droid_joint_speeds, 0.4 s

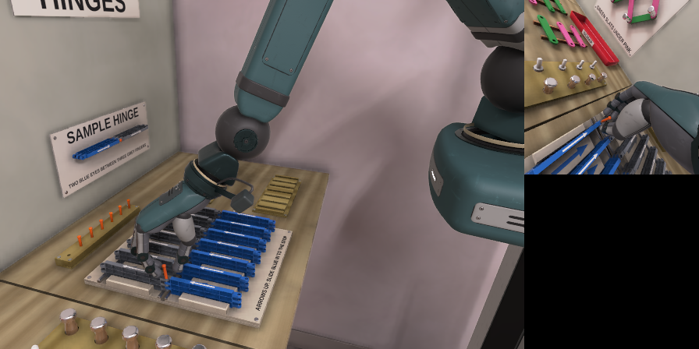R joints -33 42 116 -15 0, 503 301 61, 0 0 -100, 84 54 0, 15, tips 15 32 124, 24 62 125, 7 63 125. Torso joints 635. Base. Camera 215 647 414, 34 -85 -41, -92 -39 4

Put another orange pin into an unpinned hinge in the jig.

[0.00, -0.02, 0.01, 0.02, 0.00, 0.84, 0.000, 0.000, 0.000, 0.000, -0.004, 0.000, 0.000, -0.003, 0.000, 0.000, 0.000, 0.000, 0.000]
